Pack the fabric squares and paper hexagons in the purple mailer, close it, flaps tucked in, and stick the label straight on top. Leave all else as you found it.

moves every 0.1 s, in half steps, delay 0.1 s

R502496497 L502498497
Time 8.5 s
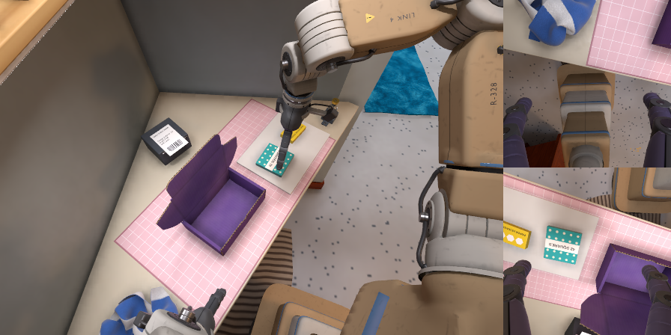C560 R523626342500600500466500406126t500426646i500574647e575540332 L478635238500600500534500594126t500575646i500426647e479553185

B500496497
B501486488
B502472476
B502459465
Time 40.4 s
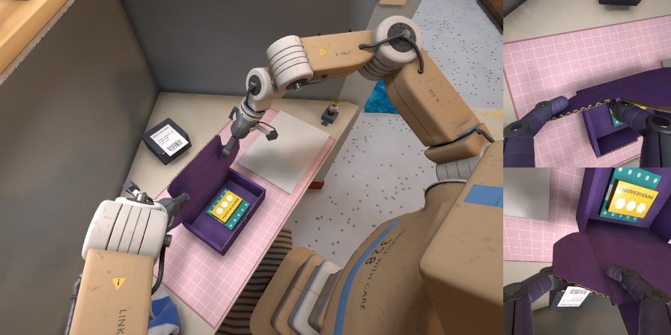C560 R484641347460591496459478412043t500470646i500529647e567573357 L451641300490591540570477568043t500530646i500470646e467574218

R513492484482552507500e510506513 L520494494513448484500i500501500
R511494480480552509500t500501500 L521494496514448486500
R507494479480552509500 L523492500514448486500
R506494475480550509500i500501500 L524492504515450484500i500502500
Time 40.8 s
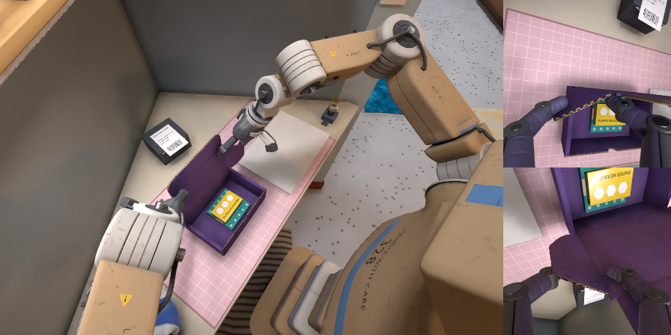C560 R486640344454589500432465436043t500469646i500529647e570574360 L454640299484589544537464586043t500529646i500469647e465575215

R501494467480550511500 L531492511518450484500
R496494462482546513500 L535494518518454487500t500502501
R486496458489532509500t500502499 L537496528511468491500i500504500
R481496465494512506500t500503499 L530496530507488496500t500501500
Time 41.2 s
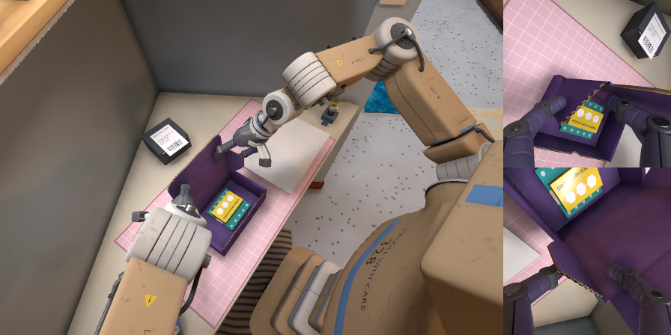C560 R485639338448585505418452467044t500468646i500529647e569576360 L460639302477585548503452588045t500530646i500468647e465577216

R497488497489486517500 L501488501518514496500
R520480534480468528500 L474480469532532490500i500505499
R530472549470460530500t500503499e615556586 L462472456538540481500e451556359
R524466547463458523500 L464466462534542474500i500504499
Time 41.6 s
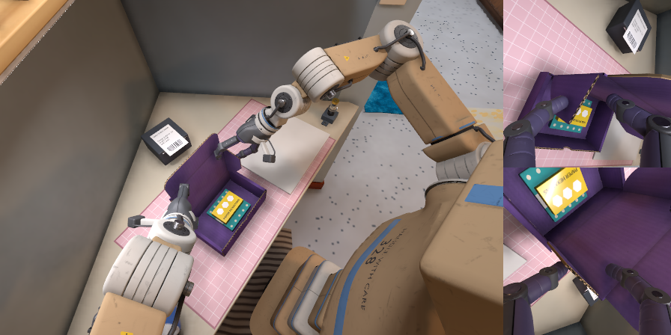C560 R485637340438578491429439464043t500470646i500529647e575580367 L459637301488578562509439579043t500531646i500471647e461581208

R516460541459456519500t500502500 L467462470531544469500t500499500
R510462538459458513500t500499501 L469462478528542466500i500499500
R500464531465476499500 L469464489511524466500i500498500
R493466524470494482500 L472464497494506466500
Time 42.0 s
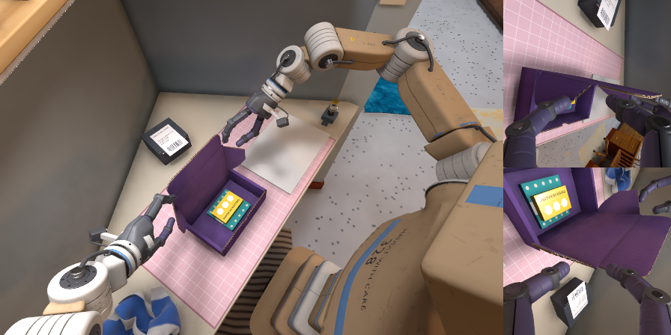C560 R488629347438563453447422466042t500471646i500529647e589589375 L453629296523563575514422561041t500530646i500473646e457590191

R485468516479512465500 L479466510473488468500
R480470511486520458500 L482470513465480470500i500499500
R486478506494516469500 L490480510474484483500
R497490500499508487500
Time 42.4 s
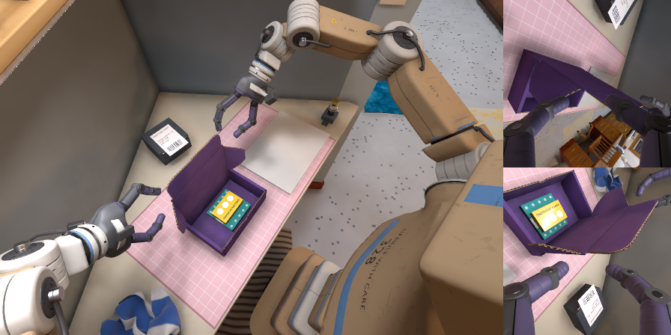C560 R485623351450569447428433482042t500470646i500530647e576581368 L448623298532568565492433574042t500530646i500471646e460582204

L504496499497498500500
hold
hold
hold
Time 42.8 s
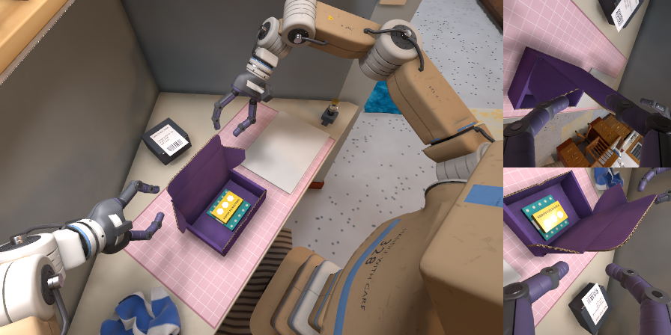C560 R484623351451570448425435484042t500470646i500530647e573579365 L448623298532570564490435575042t500530646i500471646e462580208

hold
hold
R504498496 L506498497
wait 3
R490500473499502504500 L521500518504498499500
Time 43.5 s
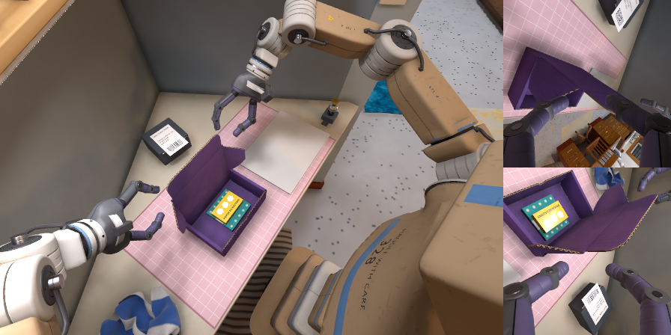C560 R484623351451570449425435483042t500470646i500530647e573579365 L448623298532570564490435575042t500530646i500471646e461580207

R476500451494504509500 L538500538510494499500
R469500441492506511500 L545500548513492496500
R469500444493504513500 L543500545513496499500
R481500465507490516500 L527500530513510513500
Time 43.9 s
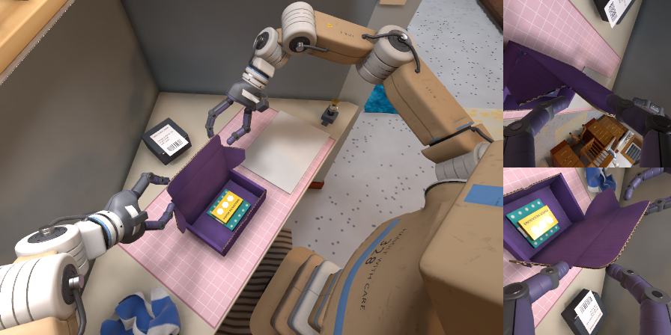C560 R480624343446566448428432487042t500470646i500530647e573584367 L454623305530566569486432572042t500530646i500471646e460584207

R496500482521474521500 L514500511513524527500
R513502487528468525500 L516500493514530537500
R527504481530470527500e528500517 L527504481516530538500
R535504476531472531500e541498521 L535506476517530540500
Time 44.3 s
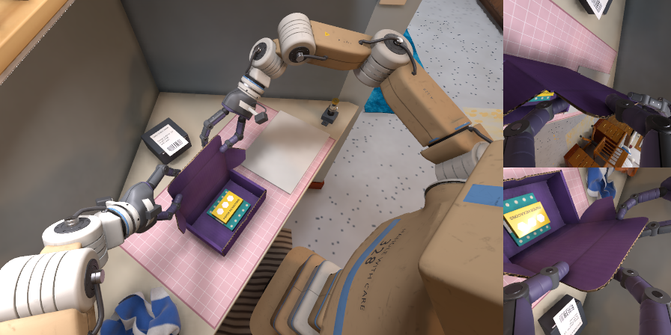C560 R478624338445565447441425470042t500470646i500530647e573585367 L458624309529564571507425566042t500530646i500471646e460585207

R535504476531472531500e541502521 L537508474517528540500
R532508476534474525500 L534510477513526541500
R530512479538474521500 L531512480507526544500
R527514481541478518500 L527516481503522545500
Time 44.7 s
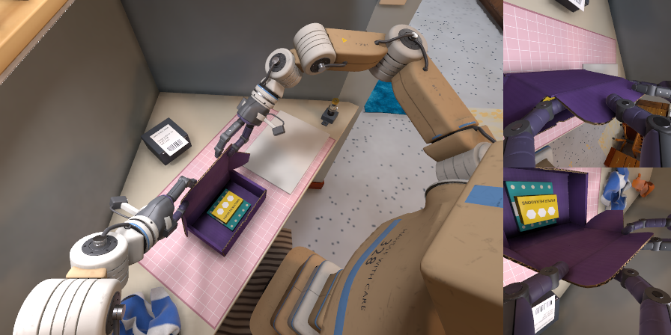C560 R484626333441565451465426443043t500470646i500530647e582585372 L465626304525564573541425552043t500531646i500471646e458586198

R524516484542482517500 L523516483502518547500
R520514489547486515500t500499500i500498500 L518514484497514548500
R517514491550490513500 L514512486493508550500i500499501
R514510494551496508500i500496500 L511510489490502550500
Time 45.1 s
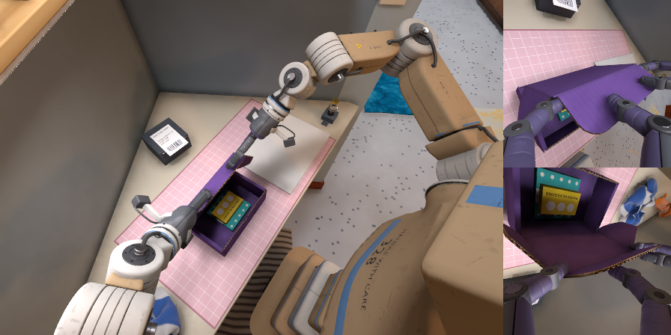C560 R489629330438570464483444419046t500470646i500533647e586582372 L469629301512570571570444544044t500531646i500471646e459582196

R511510494552502507500t500504499i500494499 L507508490489498551500
R508506497551506505500t500507498i500490498 L506504494487494550500t500498500
R508504497551508505500t500511497i500486497e459448454 L506502494487492550500t500499500
R506502497554510508500t500512497i500485497 L506500497492490551500i500500499
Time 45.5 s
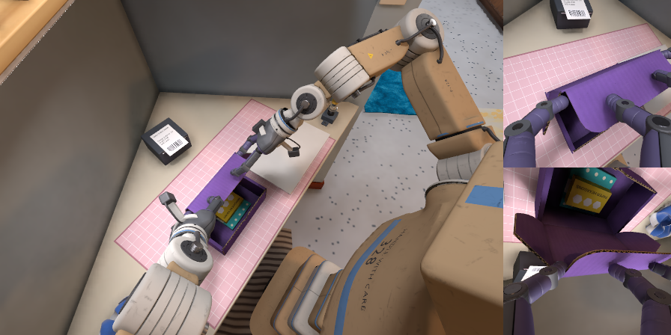C560 R491632330434575490486474404048t500469647i500533646e582575368 L469632299486575565585475547043t500530646i500470647e463574202

R503502497554510511500t500513497i500484497 L504502499495490551500t500501500
R501502496552508513500t500508498i500490498 L504502499496492550500e561454580
R500502497542506511500t500503500i500497500 L501502499495494542500e567452572
R497494508504506499500t500495501i500502501 L490494499499494504500
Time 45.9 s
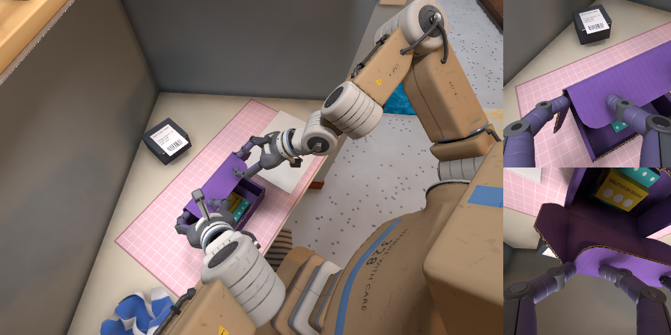C560 R491632331430569517481504402025t500479644i500521644e572565355 L469632299460569560585504552043t500530646i500470646e472564216

R493484518462506487500t500490502i500511503 L477486497501494459500
R490480524436504482500i500513503 L470482499504494434500t500499500
R490478524432502481500t500494501i500513503 L470478499505498429500
R493478527429502481500i500511502 L473476496507498428500
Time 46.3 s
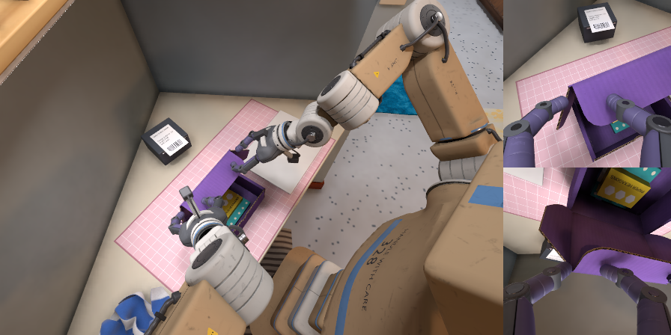C560 R490631334433574512477494403035t500472646i500524645e576567360 L466631298465574558582494556044t500531646i500470646e470565210

R493478527431502482500i500508501 L473476496507498428500
R492478528431504482500i500504501 L470478496507498428500
R490480530432504483500 L466478497508496429500
R489484537433512488500i500496500 L460484497512488433500
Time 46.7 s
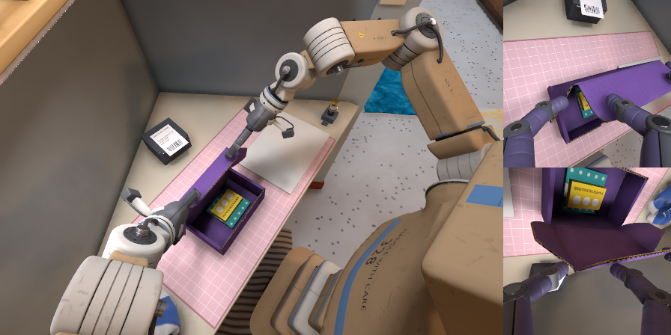C560 R488627339444579474470452417049t500470646i500535647e582576368 L461627298504579561567452557043t500530646i500470646e463574200

R487490541438522492500i500494499 L458490497514478438500
R487496544442532496500 L456498496515468445500
R490504541452540500500t500494500i500503499 L458504495517460455500t500506500i500494500
R496516535463552506500i500504500e554568534 L465516490518446467500
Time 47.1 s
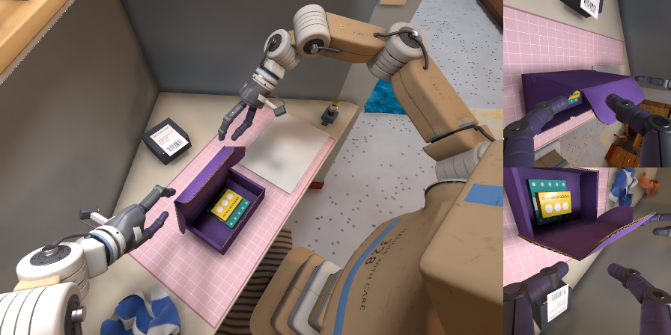C560 R485625347444565449457424451044t500470646i500531647e581585371 L452624298528565571531424558043t500530646i500470646e459584197

R503522525476558507500 L476522487517442480500
R506510511487540507500i500502500 L491512492511460491500
hold
L500498500
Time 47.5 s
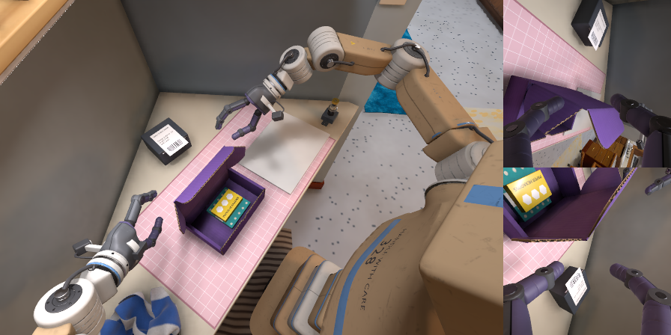C560 R484628353425553460448416484054t500464646i500535647e593597377 L446628297511553584497416554054t500536646i500465646e456597185

hold
hold
hold
hold
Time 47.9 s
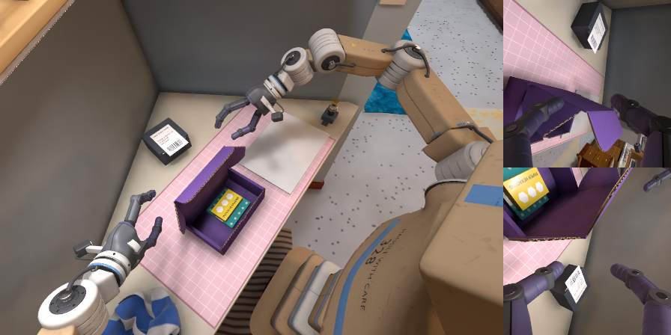C560 R484628353425553461449416485054t500464646i500536647e593597378 L446628297510553584496415553054t500536646i500465646e456597185

L504496499
hold
R503496497 L501496499
hold
hold
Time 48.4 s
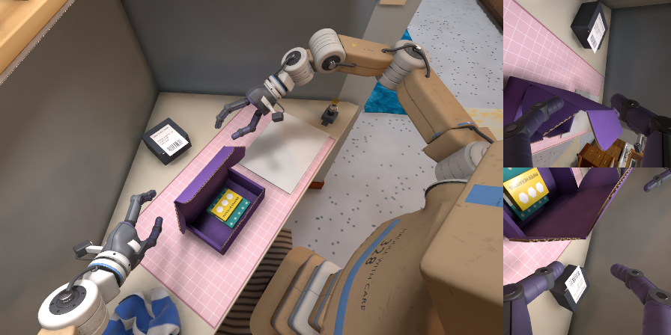C560 R484628353425553461449415484055t500464646i500536647e593597378 L446628297510553584496415553054t500536646i500465646e456597185

R508518480492508503500 L523518500507492493500
R513536462484512507500 L544534501513486487500
R517528452487508507500 L552528501513490490500
R517512452496500507500 L552512501510498499500
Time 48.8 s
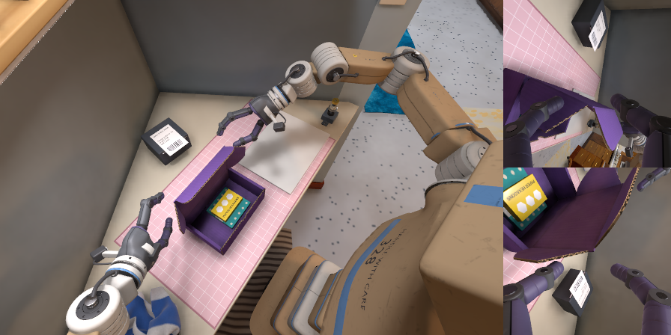C560 R485632350422549461450414491055t500464646i500536647e596602378 L450631298508549587490414549055t500536646i500465646e456601182

R517504455506490517500 L548504500513508510500
R517504458511482528500 L547504498520518520500
R515504465514474534500 L540504500527526527500
R514506472516470535500 L534504497527530530500
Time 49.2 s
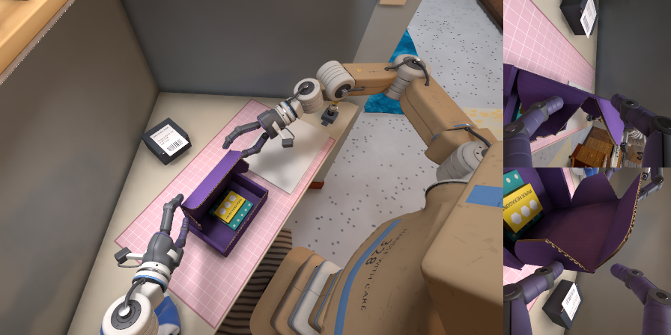C560 R489634340419539457464408485055t500464646i500536647e601607379 L461633298510539592500408539055t500536646i500464646e457607178

R518510476519468532500 L531510491523532528500i500501501
R525514480519468527500 L530514484519532527500
R528516480517470523500 L527518481516532524500
R527518481517470520500 L527520481513532524500
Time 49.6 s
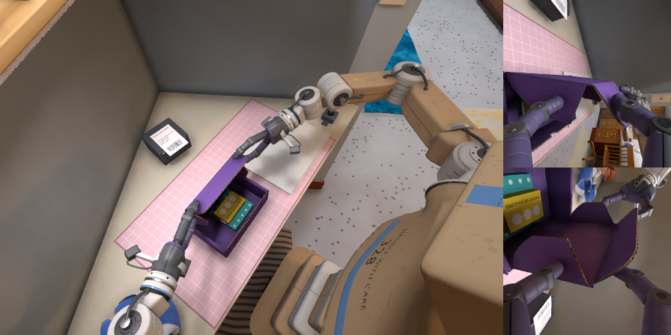C560 R493636335423529443489406467055t500464646i500536647e604612379 L467636296524528593527406522055t500536646i500464647e458612174

R527522481520468517500t500500501e492494500 L527522481510532524500
R525524483521466515500i500499500 L525524483507532527500
R523526483523466514500 L524526484504534527500
R520528483526468511500 L524528487502534527500
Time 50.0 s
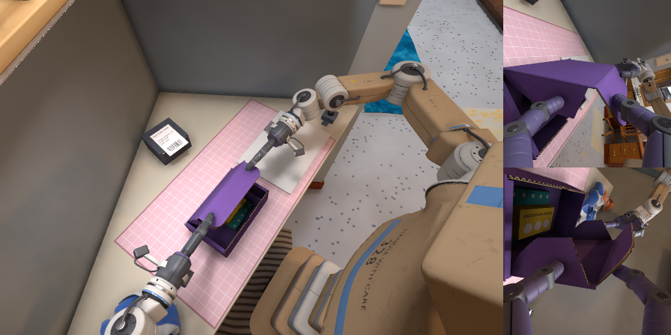C560 R499641331434529431510412453056t500464646i500537647e604612379 L472641292540529587547412507055t500537646i500465647e458613174

R520530483527468510500 L523530489500532528500
R518530484528470508500i500497500 L520532489499530530500
R517534486531472508500 L518532490496528533500
R516530487533476507500i500496499 L518528490493524533500t500498499
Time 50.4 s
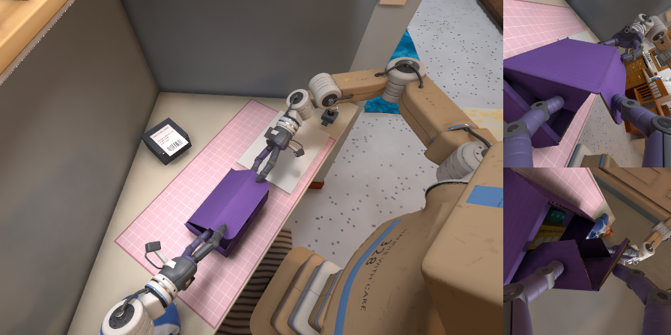C560 R503648328447538425528424441057t500464647i500537647e600609379 L476648289551538577564424495056t500537646i500465647e457611178

R511506494531490500500t500500499 L508506491489510528500
R506480503528506494500 L499480493485494524500
R503466508528516491500i500496499 L493466493483484523500t500499500
R501464510530516493500 L491460492483482523500
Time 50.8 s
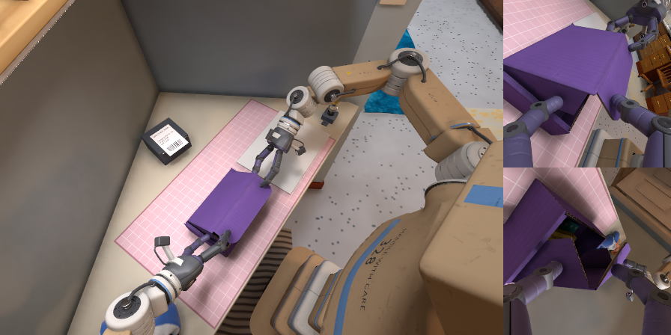C560 R505648328450554432530438428056t500463646i500535646e598603379 L477648287545554571578437498055t500535645i500464647e457604181

R500466508541510498500i500497500 L482448485489488514500t500501501e504446493
R496468504554500505500 L473432476e507454484
R493468499562494508500 L465430476e508462489
R492470497562492508500i500499500 L458440486e504474501
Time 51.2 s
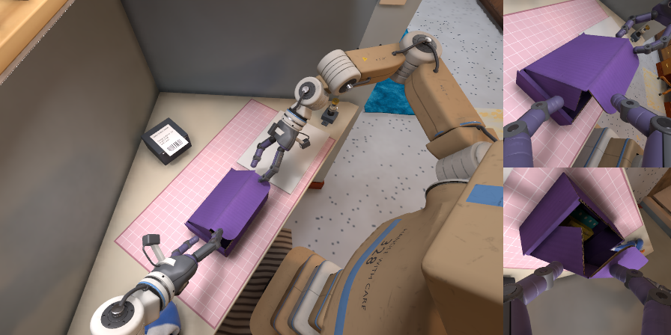C560 R504642331446571455527464411054t500464646i500534646e596592377 L472637284535561571583444508055t500536646i500464647e458594178

R493470496562494508500 L438466514e497482534
R493474496558492510500i500501501 L422492541e493486566
R491480494538478518500 L418508557
R491488492513464524500i500501501 L425514558497496497500t500494500i500507500
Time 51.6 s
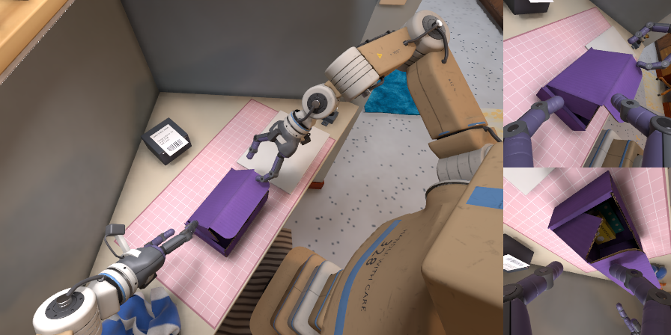C560 R502637330443580484534506406054t500464646i500534646e588578372 L458632288536561570582444507055t500536646i500465647e458590183

R493496487496454527500i500501500 L444524562484482485500t500488500i500513500
R491498483487448527500e530554524 L464534565470466470500t500488500i500513500
R487500476485444527500i500502500 L479546567463456463500t500496499i500506498
R481502470485448527500 L492554562464456462500t500488497i500517495
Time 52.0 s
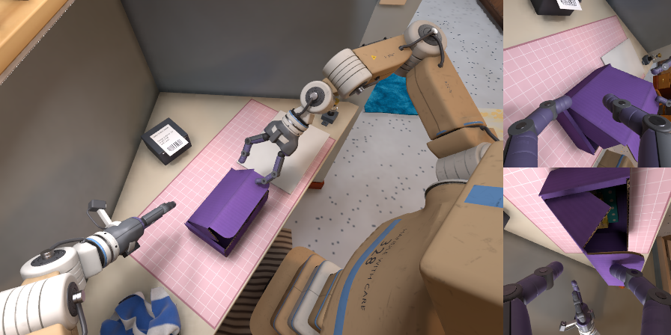C560 R499636327438568461562512422054t500464646i500535647e593585375 L447638301535566567570434527033t500525646i500476647e458589204

R477504466480454520500 L506564559473466470500t500495499i500507498
R473506465476462510500 L519568555484480485500t500489497i500514496
R463510449469478492500 L531580554493490496500t500503501i500494502
R459512439467494476500 L536580549
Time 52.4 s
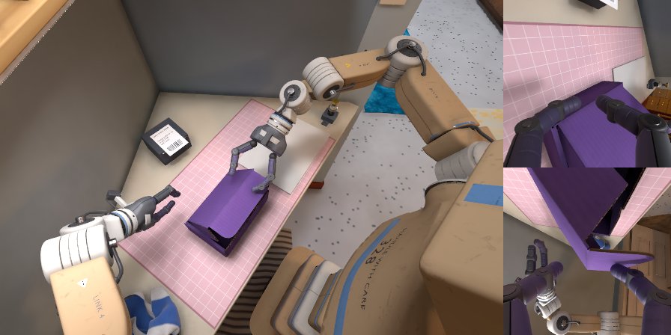C560 R494637320447554434582510443055t500464646i500536647e589594376 L448651313535570562550430551012t500516644i500487643e464594225

R470508453476500479500 L527554530t500505502
R489500480 L513520510
hold
hold
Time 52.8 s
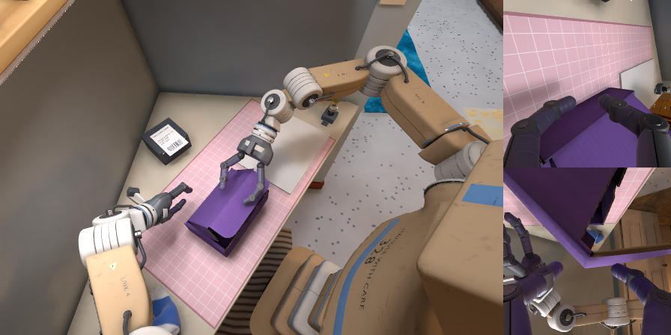C560 R489639312454550426582492444056t500464646i500536647e579598373 L452661319534571562550430552026t500521646i500479646e467601230

hold
hold
R499500499 L503498494
L503500494
Ri500499500
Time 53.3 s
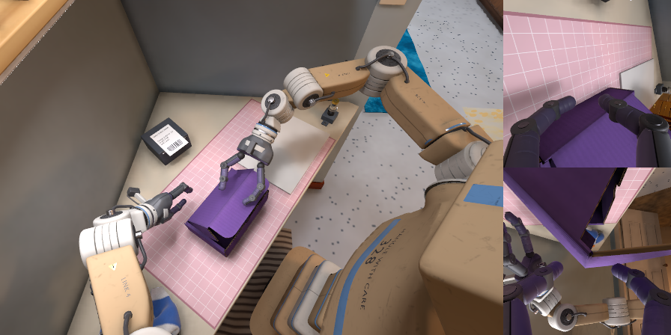C560 R489639312454550427582492444056t500464646i500537647e579598373 L452661319534571562550430552026t500521646i500479646e467601230

hold
R501498499i500498499
hold
R508502494504500499500 L513504499
R518506487508500497500i500498500 L531520506
R525510483513500496500 L545532508
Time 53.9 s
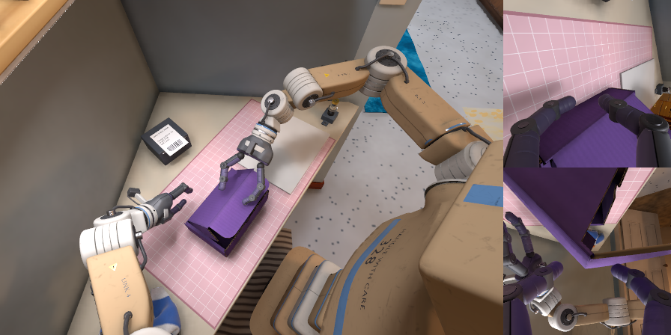C560 R489639313454550427582492444056t500464646i500536646e579598373 L452661319534571562550430552026t500521646i500479646e466602230

R525514483518498496500 L547532510
R517514486524498496500 L541528507
R510514487528500497500i500501501 L535522501
R507514490528500506500e489468489 L525512497
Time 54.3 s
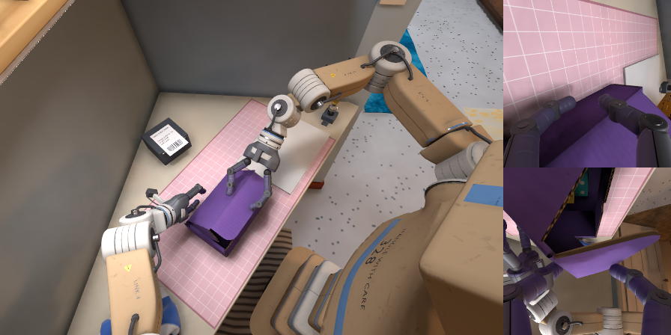C560 R494643310456561434582497443054t500464646i500534646e579594372 L461669322534571562550431552026t500521646i500479646e465606228

R507518493528500520500
R503522497526500525500
R496524504521502527500
R486526511516502518500
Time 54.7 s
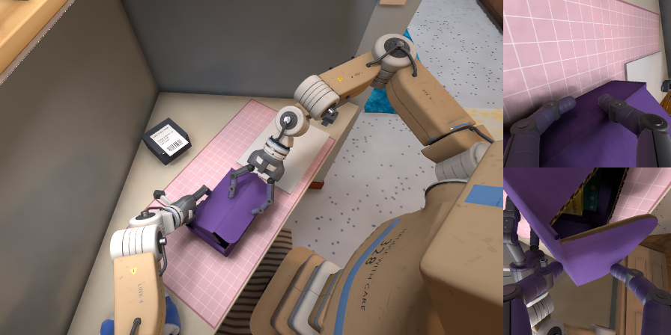C560 R494647309449567446581517444055t500464646i500535647e579591372 L464671322534571562550430552026t500521646i500479646e465608227

R477524514504500504500
R472526517496500493500
R472526520493500490500
R480520514494500492500
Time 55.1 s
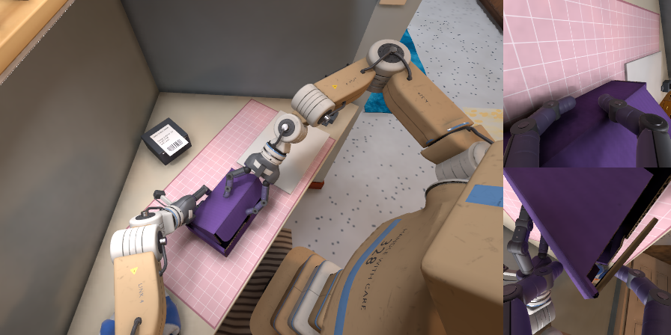C560 R490653312446567449580523445057t500464646i500538647e578594372 L464671322534571562550430552026t500521646i500479646e465608227

R490510507i500496499 Lt500501501
Rt500503500i500494499
Rt500507499i500488498
Rt500512498i500482497
